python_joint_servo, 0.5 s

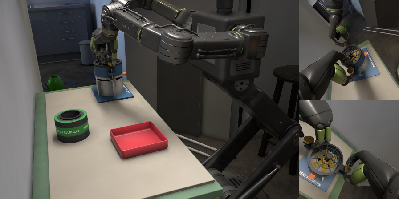R joints 130 58 -116 116 83 -66 54, 478 -232 170, -1 0 -100, 99 10 -1, 31, tips 15 24 125, 23 70 126, 6 69 125, -9 40 66, -21 39 59. L joints 96 17 -77 84 102 -68 -11, 474 -72 172, -1 -1 -100, -19 98 -1, 31, tips 15 -24 124, 24 -70 126, 6 -69 125, -10 -40 66, -22 -39 60. Torso joints 334. Base. Camera 672 1103 486, -26 -89 -38, -95 30 -4
right.servo_j([2.267, 1.018, -2.022, 2.029, 1.453, -1.148, 0.935])
right.gripper.move(0.031)
right.move_thumb(0.015, 0.024, 0.125)
right.move_index(0.023, 0.070, 0.126)
right.move_middle(0.006, 0.069, 0.125)
right.move_ring(-0.009, 0.040, 0.066)
right.move_little(-0.021, 0.039, 0.059)
left.servo_j([1.682, 0.294, -1.352, 1.467, 1.782, -1.188, -0.191])
left.gripper.move(0.031)
left.move_thumb(0.015, -0.024, 0.124)
left.move_index(0.024, -0.070, 0.126)
left.move_middle(0.006, -0.069, 0.125)
left.move_ring(-0.010, -0.040, 0.066)
left.move_little(-0.022, -0.039, 0.060)
torso.move(0.334)
base.move(0.000, 0.000, 0.000)

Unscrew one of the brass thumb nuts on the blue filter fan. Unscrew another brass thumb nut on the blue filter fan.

right.servo_j([2.285, 0.777, -2.056, 2.004, 1.402, -1.524, 1.749])
right.gripper.move(0.018)
right.move_thumb(0.015, 0.031, 0.125)
right.move_index(0.023, 0.063, 0.126)
right.move_middle(0.006, 0.063, 0.125)
right.move_ring(-0.010, 0.040, 0.065)
right.move_little(-0.021, 0.039, 0.060)
left.servo_j([1.623, 0.082, -1.228, 1.036, 2.028, -1.589, -1.052])
left.gripper.move(0.019)
left.move_thumb(0.015, -0.029, 0.124)
left.move_index(0.024, -0.062, 0.126)
left.move_middle(0.006, -0.062, 0.126)
left.move_little(-0.021, -0.039, 0.060)
